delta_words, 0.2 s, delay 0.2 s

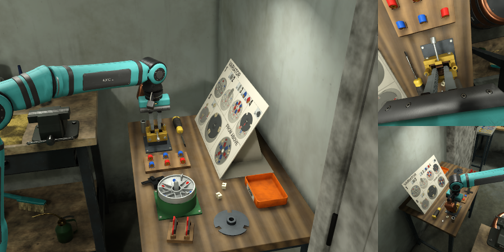R -140 748 1270, 0 100 0, -98 0 -19, 15. Camera 826, -1 51 86, 100 2 0

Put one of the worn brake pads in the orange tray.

R up 9 close 15
